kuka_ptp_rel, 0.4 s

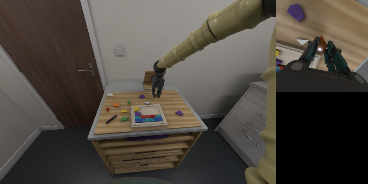R joints 144 12 21 103 -30 -49 22, 739 -142 82, 1 -1 -100, 15 -99 1, 27. Torso joints 525. Base. Camera 138 1 531, 82 1 -58, 1 -100 0

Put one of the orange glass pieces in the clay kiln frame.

PTP_REL {A1 0.33, A2 2.88, A3 11.10, A4 9.66, A5 -10.71, A6 -0.10, A7 -25.65}
GRIP(17.2)
